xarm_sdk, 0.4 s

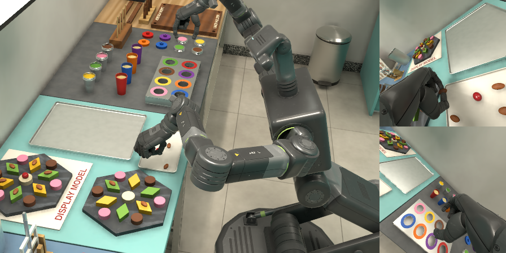R 439 -364 266, -1 0 -100, 100 -1 -1, 32, tips 15 14 124, 15 79 126, 6 44 74, -10 40 66, -21 39 59. L 547 88 45, 0 0 -100, -99 -16 0, 2, tips 17 -33 106, 18 -57 108, 6 -43 70, -10 -40 62, -21 -40 56. Base. Camera 515 1382 1139, -6 -80 -60, -100 2 7
right.set_servo_cartesian([439.5, -364.3, 265.7, -179.7, -0.2, 89.6])
right.set_gripper_position(284)
right.move_thumb(14.6, 14.3, 124.3)
right.move_index(15.0, 78.9, 125.7)
right.move_middle(6.0, 43.8, 73.8)
right.move_ring(-10.2, 39.9, 66.1)
right.move_little(-21.1, 39.3, 59.3)
left.set_servo_cartesian([547.5, 88.1, 45.2, 179.9, 0.0, -80.8])
left.set_gripper_position(19)
left.move_thumb(17.4, -33.3, 106.3)
left.move_index(18.4, -57.5, 107.7)
left.move_middle(6.4, -43.4, 69.9)
left.move_ring(-10.2, -40.0, 62.2)
left.move_little(-21.2, -39.6, 56.1)
base.move(0.0, 0.0, 0.0)

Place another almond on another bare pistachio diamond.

right.set_servo_cartesian([439.5, -363.5, 266.1, -179.7, -0.2, 89.6])
right.set_gripper_position(283)
right.move_thumb(14.8, 14.0, 124.3)
right.move_index(15.0, 78.8, 125.7)
right.move_middle(5.8, 43.9, 73.5)
right.move_ring(-10.3, 39.9, 66.1)
right.move_little(-21.6, 39.1, 59.6)
left.set_servo_cartesian([573.8, 182.1, 58.7, 179.8, 0.0, -86.3])
left.set_gripper_position(0)
left.move_thumb(17.4, -35.1, 105.5)
left.move_index(18.4, -54.8, 106.5)
left.move_middle(6.4, -43.4, 68.5)
left.move_ring(-10.3, -40.3, 61.8)
left.move_little(-20.6, -39.5, 55.4)
base.move(0.1, 0.1, 0.0)
